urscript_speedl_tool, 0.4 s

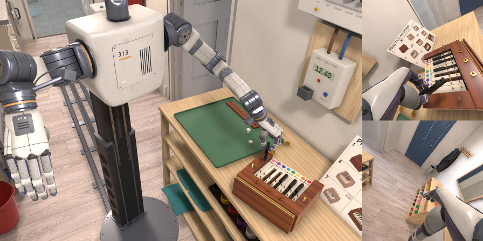R -280 479 439, 0 100 0, 37 0 -93, 96, tips 15 -12 123, 21 106 124, 4 106 125, -13 107 122, -28 104 102. L 373 870 938, 1 100 -2, -91 2 40, 7, tips 16 -34 124, 24 -57 125, 6 -56 126, -10 -42 56, -22 -41 51. Base. Camera 1056, 0 61 79, 100 0 0

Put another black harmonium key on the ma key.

speedl(in_tool([0.000, 0.000, 0.000, 0.00, 0.00, 0.00]), a=5) # right
rq_move(0) # right
set_thumb([0.000, 0.000, 0.000]) # right
set_index([0.000, 0.000, 0.000]) # right
set_middle([0.000, 0.000, 0.000]) # right
set_ring([0.000, 0.000, 0.000]) # right
set_little([0.000, 0.000, 0.000]) # right
speedl(in_tool([0.121, -0.128, 0.096, -0.03, 0.02, 0.79]), a=5) # left
rq_move(255) # left
set_thumb([0.000, 0.000, 0.000]) # left
set_index([0.000, 0.000, 0.000]) # left
set_middle([0.000, 0.000, 0.000]) # left
set_ring([0.000, 0.000, 0.000]) # left
set_little([0.000, 0.000, 0.000]) # left
set_base([0.000, 0.000, 0.000])
